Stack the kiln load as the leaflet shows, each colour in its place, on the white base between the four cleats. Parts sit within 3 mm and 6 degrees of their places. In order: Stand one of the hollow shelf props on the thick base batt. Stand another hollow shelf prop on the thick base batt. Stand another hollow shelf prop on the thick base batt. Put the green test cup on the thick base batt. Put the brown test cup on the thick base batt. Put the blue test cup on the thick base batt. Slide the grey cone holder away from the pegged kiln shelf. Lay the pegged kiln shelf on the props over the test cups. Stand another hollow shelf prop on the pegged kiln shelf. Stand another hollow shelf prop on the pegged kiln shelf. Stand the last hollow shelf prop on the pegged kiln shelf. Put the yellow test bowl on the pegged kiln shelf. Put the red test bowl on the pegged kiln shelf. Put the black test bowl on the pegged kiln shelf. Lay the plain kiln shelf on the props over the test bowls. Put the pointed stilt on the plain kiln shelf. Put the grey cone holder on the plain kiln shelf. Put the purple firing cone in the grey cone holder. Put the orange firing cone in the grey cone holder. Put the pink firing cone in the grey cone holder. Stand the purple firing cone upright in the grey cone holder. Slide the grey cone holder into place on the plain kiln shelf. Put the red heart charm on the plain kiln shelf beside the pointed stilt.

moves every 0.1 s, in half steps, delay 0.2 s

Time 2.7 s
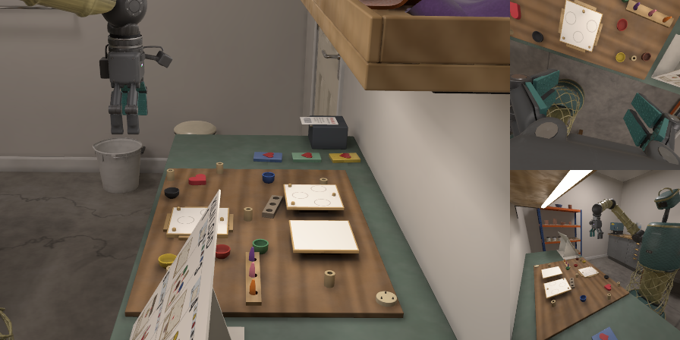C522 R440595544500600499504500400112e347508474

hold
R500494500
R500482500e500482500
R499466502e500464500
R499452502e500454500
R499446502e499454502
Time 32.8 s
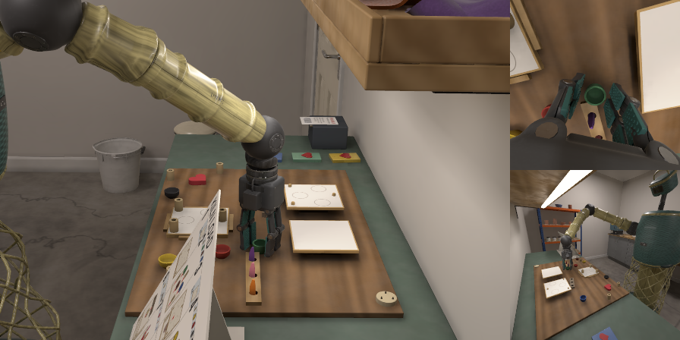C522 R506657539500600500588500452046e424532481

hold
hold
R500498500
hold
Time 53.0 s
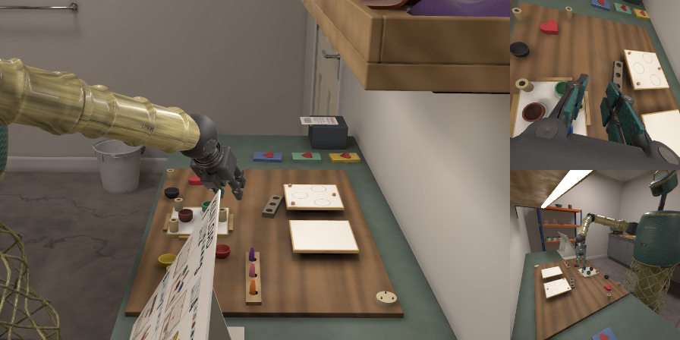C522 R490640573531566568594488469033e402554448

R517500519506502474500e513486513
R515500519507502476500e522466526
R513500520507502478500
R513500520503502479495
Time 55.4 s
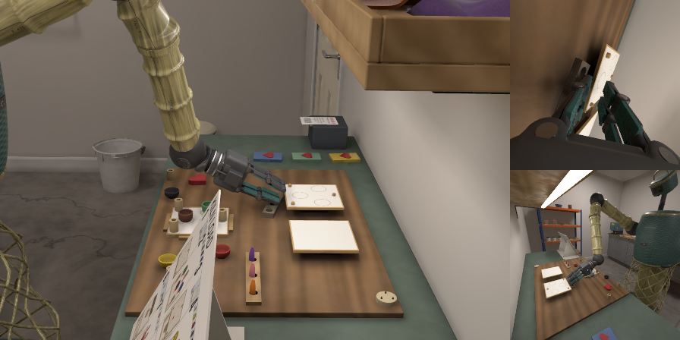C522 R515652593590544502544410501023e440521539

hold
R511506504
R524514507
R530516505
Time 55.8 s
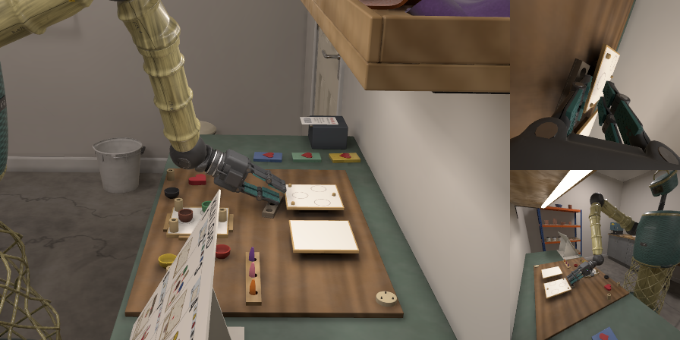C522 R515652593590544502544410501023e439521539

R525514502
R516512500
R510510500e505512497
R506508501500500500477
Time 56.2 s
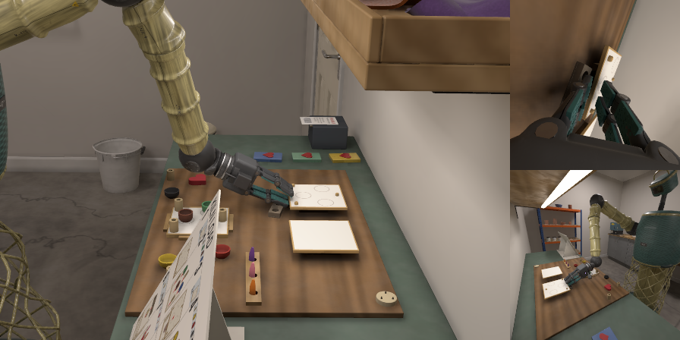C522 R520655594590544502544410501021e441524541

hold
hold
hold
hold
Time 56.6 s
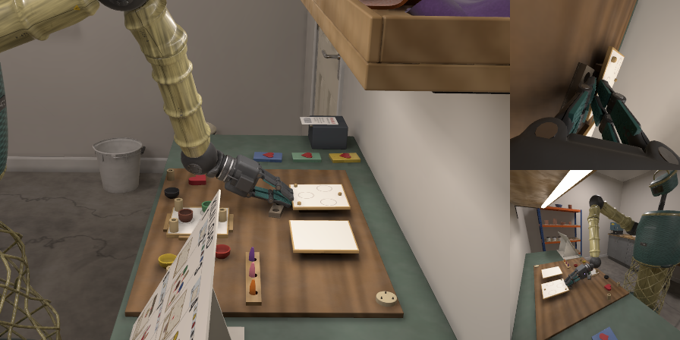C522 R521655594590543502543410501000e442525540

R502502500
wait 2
R488486501
R477470499502498501500
R481462496512490509500
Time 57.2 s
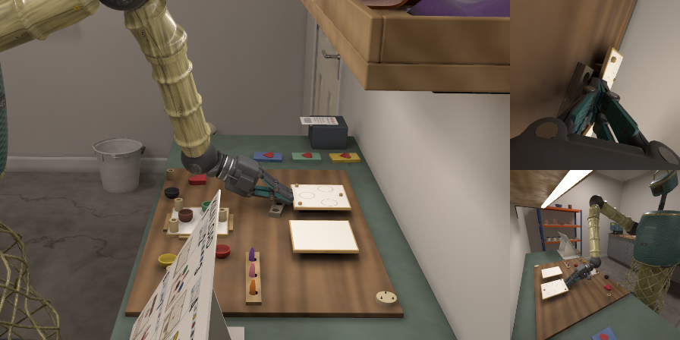C522 R521655594590543502543410501000e441524540

R490466492525482521510e472472391
R496478484534476529509e468490356
R496490482535474535516e466510348
R495494481531476542500e464502383
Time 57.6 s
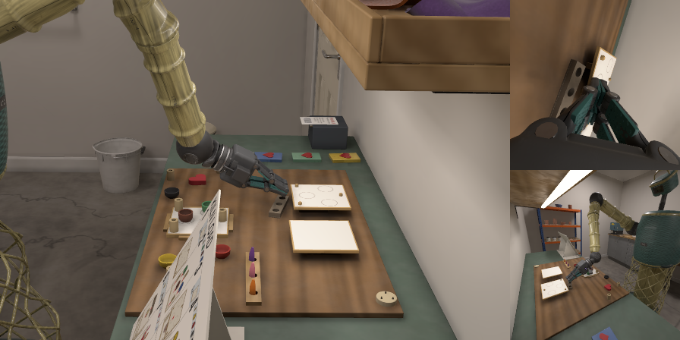C522 R518648593585551516552415494004e436518522

R495496479524482548512e469482438
R493496481509494547500e477448518
R494496483498504544500e486420596
R495496487491508539506
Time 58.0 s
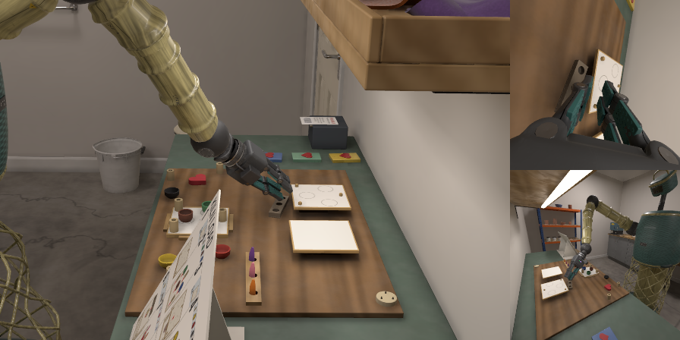C522 R517647589562569537577437488022e430514509

R497494486485510534500
R499494488485512530500
R499496488484512528505e487464661
R499498488481512533500e487486655
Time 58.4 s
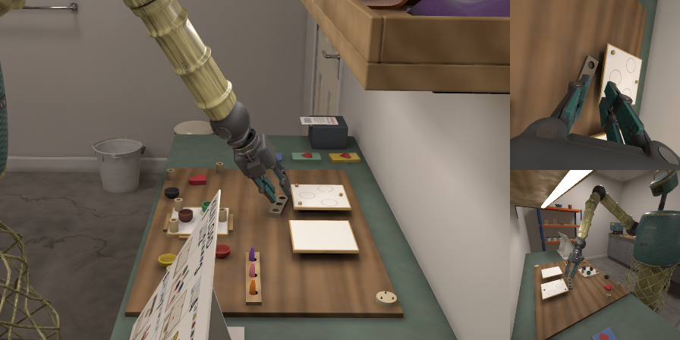C522 R515647585543586529590459487028e427499540

R498498484479514540500e492506648
R496500484475516543504e499522628
R496502484475514541500e507538609
R497508486479512534500
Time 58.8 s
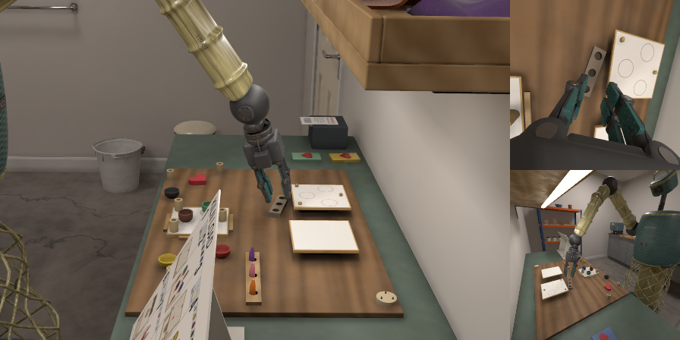C522 R515646582521597514597482482036e426499568

R499514494487508522500
R499514496492504510500
R500510498
hold
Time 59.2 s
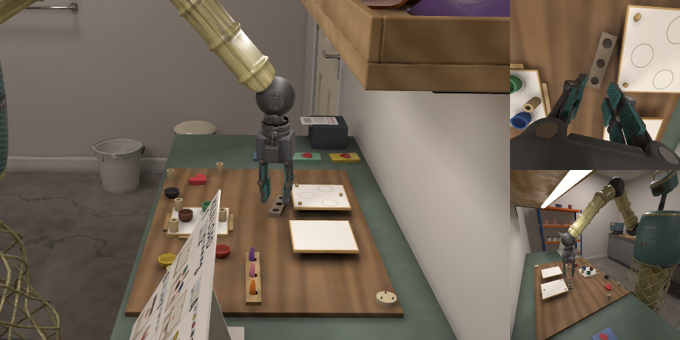C522 R514649580501600501597499476037e428507580

R498502500
hold
hold
hold
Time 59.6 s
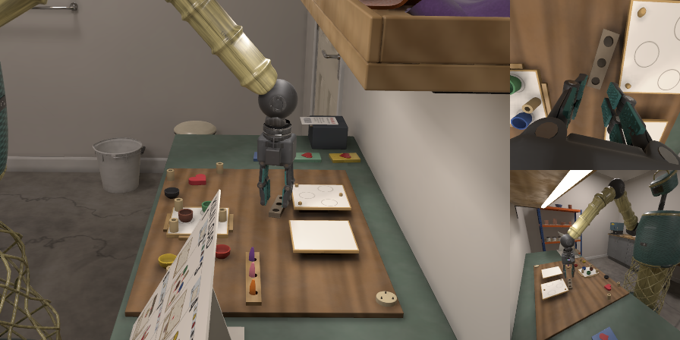C522 R514650579500600500597500476037e428507580

R498516499
R495532497
R498540499
R500536500
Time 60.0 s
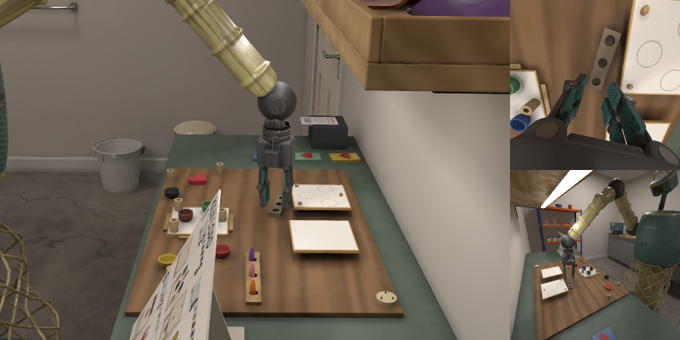C522 R514653579500600500597500476037e429509580

R498524500
R498510500
R500502500
R500500500500500500485
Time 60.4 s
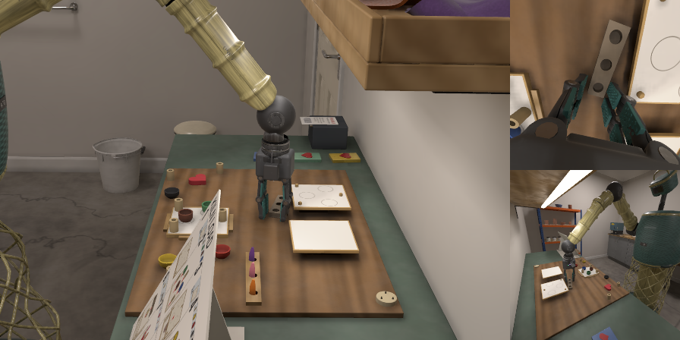C522 R514658579500600500597500476037e431512579

hold
hold
hold
hold
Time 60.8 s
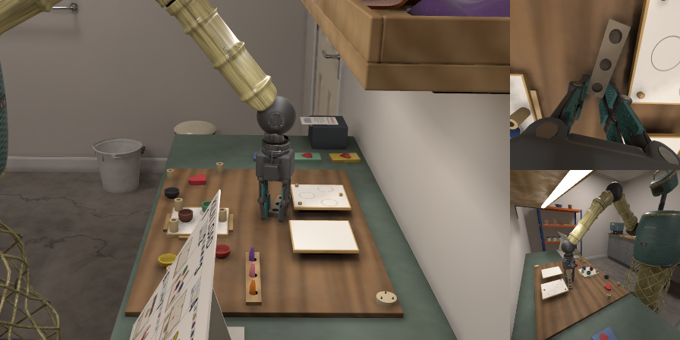C522 R514659579500600500597500476027e431512579

R500498500500500500493
R500498500500500500504
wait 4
R495488487500496500500
R488478468500490500500
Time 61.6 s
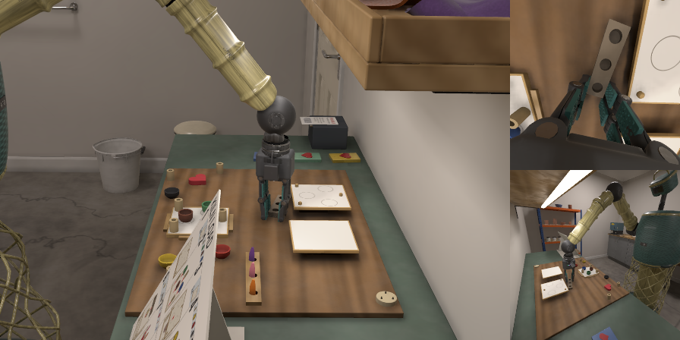C522 R514658579500600500597500476027e431512579

R486480442502480500500e497474451
R486492423502474501500
R489500420500472502500
R492504430498476500500
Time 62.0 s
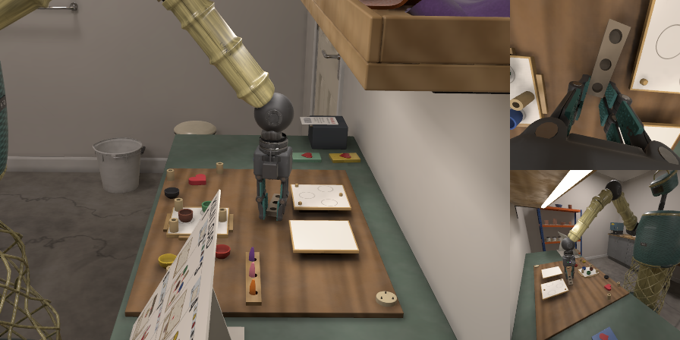C522 R511655570500600500599500486027e431508570

R491510453498484500500
R494514475500490500500
R498514492
R501510498500500498510
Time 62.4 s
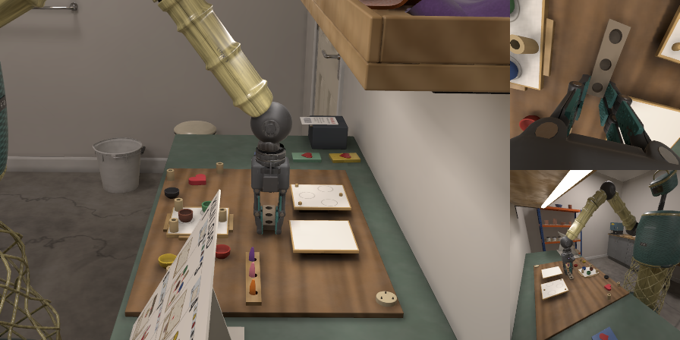C522 R510656558500600500600500501027e432507561

hold
R498500500500500500500
hold
hold
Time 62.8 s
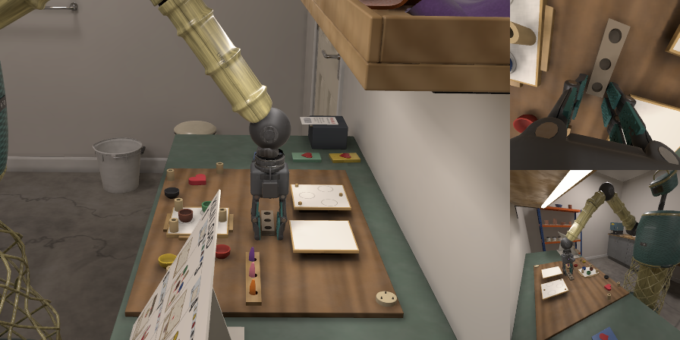C522 R510658557500600500600500502037e433508559

hold
hold
R501478506499498494500
R503458514494496485495
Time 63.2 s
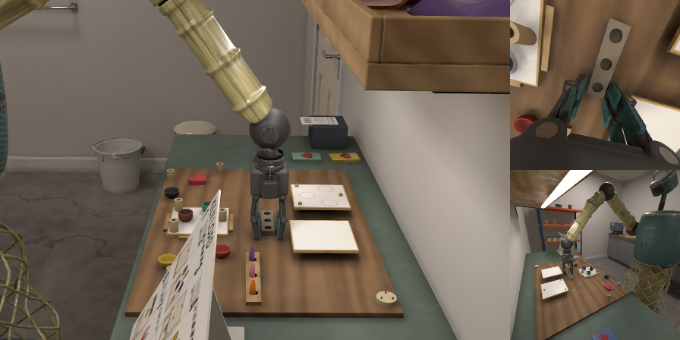C522 R510659556500600500600500503038e433508559

R507452529492494467500
R509462545490490451500
R513476556495488444500
R515486564503488442496
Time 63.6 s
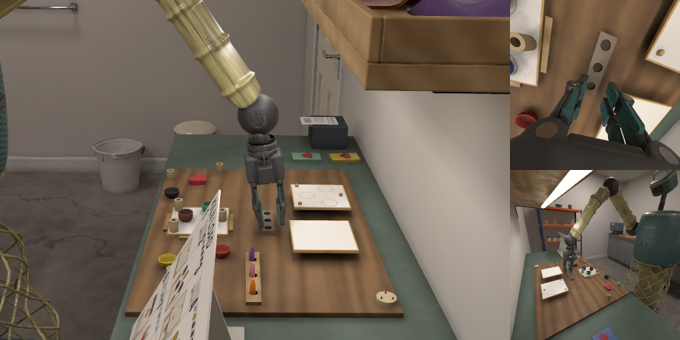C522 R511650562523597496597478508032e425498567

R518492576516492445500
R518494586526498446495e516506437
R521496588526504445500e525526467
R519502582518510444500e526542533
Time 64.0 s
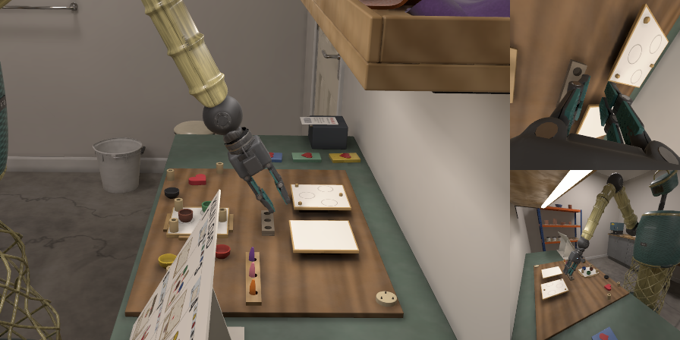C522 R514648576555583504583444510025e422495569

R516508574504512446500e521556590
R510512561494512450500e523566595
R507520537494508465500e524560556
R503524514495504481500e524546513
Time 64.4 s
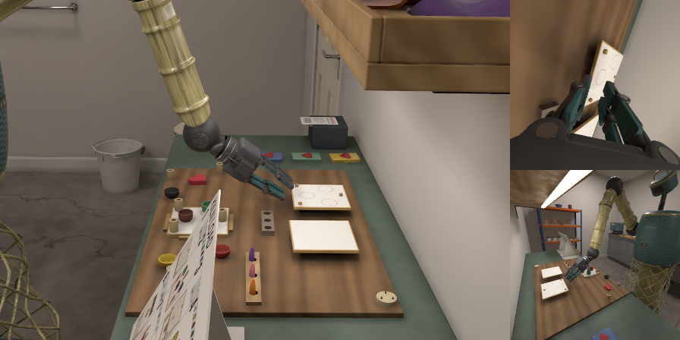C522 R518649594586552505552414500023e428506579

R502520500498502492500e520528487
R498510500e515514476
R499502502e508504482
Re503502493
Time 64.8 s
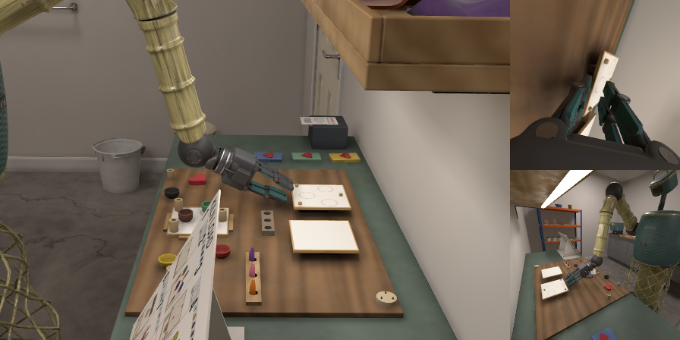C522 R519652596590544502544410501023e432513578

hold
hold
hold
hold
hold
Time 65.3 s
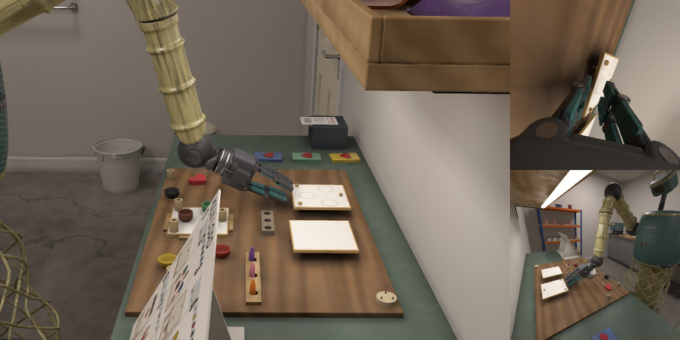C522 R519653596590544502544410501023e432513577

R500500498
hold
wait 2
R512506499
R522512499
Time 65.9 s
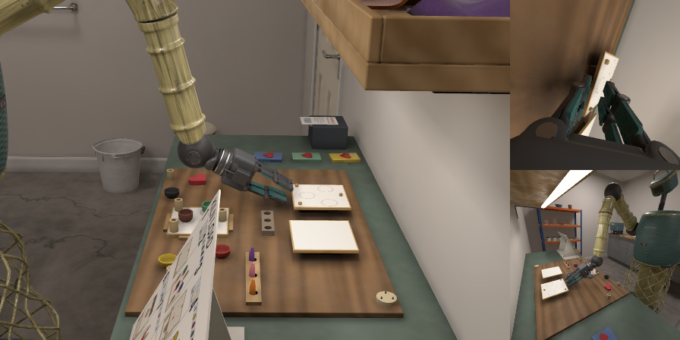C522 R519653595590544502544410501023e432513577

R527514500
R523512501
R515506503
R509502502
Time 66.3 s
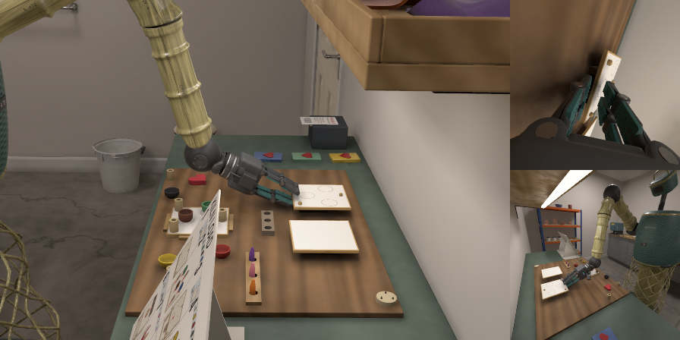C522 R524655595590544502544410501023e434516577

hold
hold
R498500500500502500477
hold
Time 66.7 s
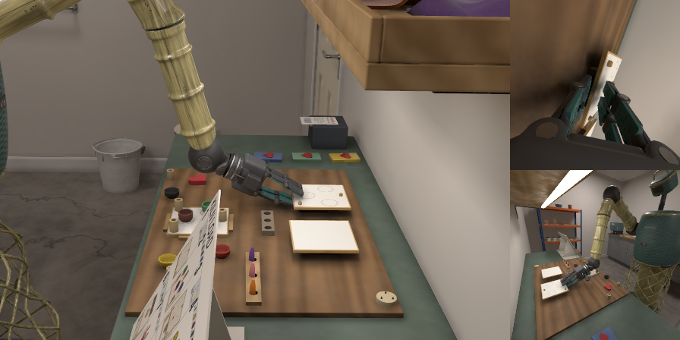C522 R525656595590544502544410501023e435517577

hold
hold
hold
hold
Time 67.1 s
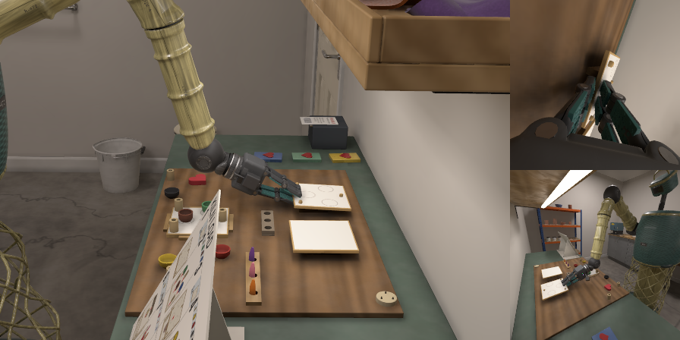C522 R525655596590543501543410501012e434517578

R500494500500500492500
R498484499500500484500e506510499
R496478499501500477500e506510499
R492472500500500475500e504510501
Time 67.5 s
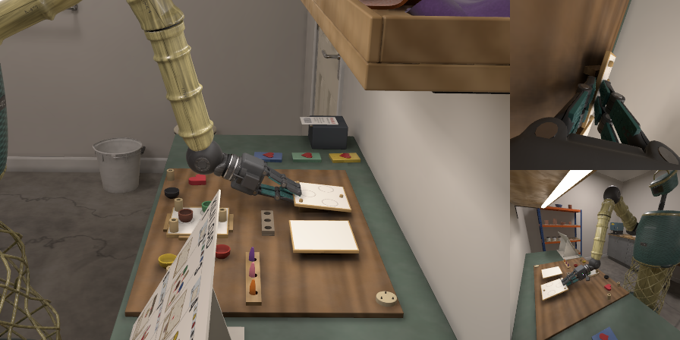C522 R525653595593536502536407501009e435519578

R485454499501500469500e509508477
R483432496501500461500e510504471
R464430480501500461500e503498485
R445440466500500467500e497492497
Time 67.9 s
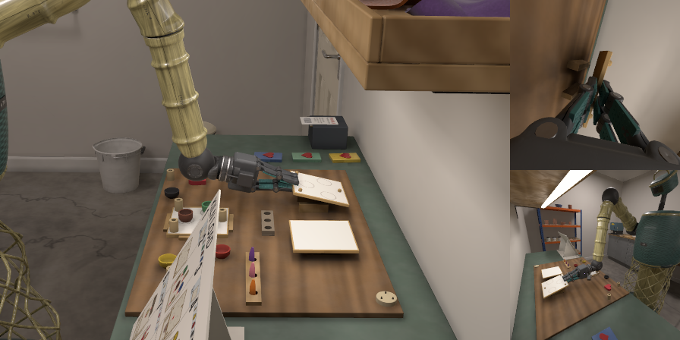C522 R523644595599514502514401500007e437520575

R427462453499500478500e498490490
R418484439499500488500e500492482
R412498432e501494477
R414502432e502496475
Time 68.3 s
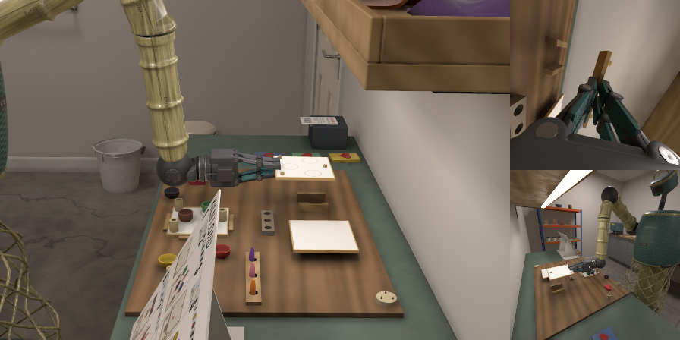C522 R508636586600498502498400500007e436517572

R420504439e505500478
R430506449e508508480
R454508464
R477508479
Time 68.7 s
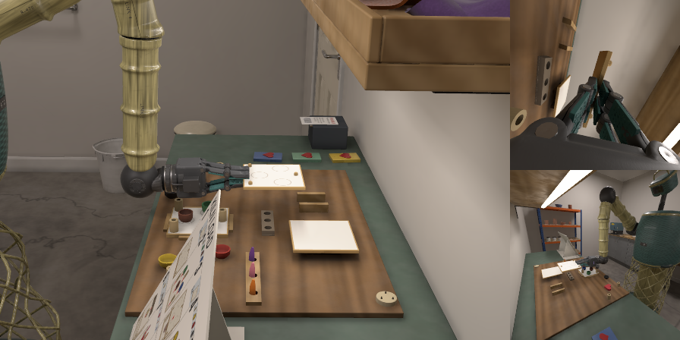C522 R493636574600497502497400500007e436517569

R490504492
hold
hold
hold
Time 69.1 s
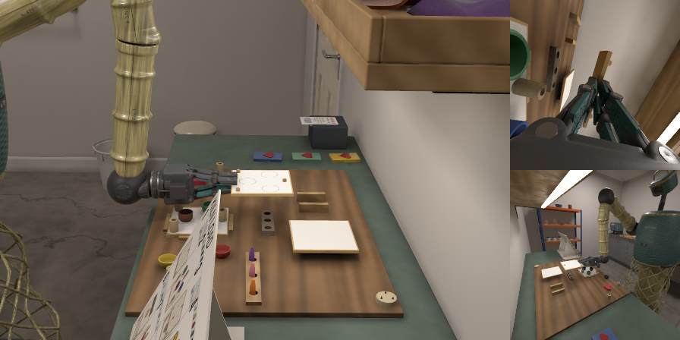C522 R488638570600497502497400500007e437519566

B499500500
B491500500
B476500500
B461500500
B452500500
